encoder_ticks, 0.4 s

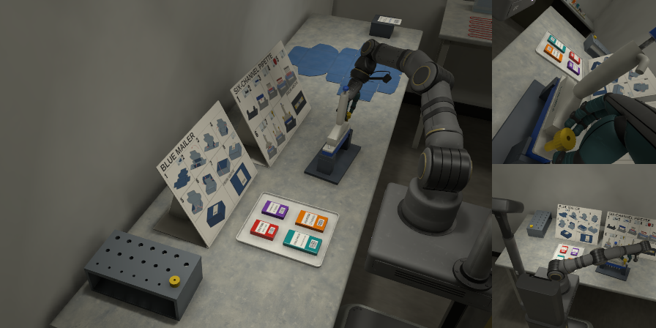R joints 76 61 36 52 1 91 -118, 363 -369 154, 0 -1 -100, 41 91 0, 30, tips 13 18 104, 21 60 105, 5 60 105. Torso joints 572. Base. Camera 172 975 991, 30 -72 -63, -92 -39 2
2914,2745,2458,2637,2060,3084,707,30,13,18,104,21,60,105,5,60,105,572,0,0,2048

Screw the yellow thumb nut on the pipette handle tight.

2831,2831,2451,2461,1986,3250,572,30,13,18,104,21,60,105,5,60,105,572,0,0,2048
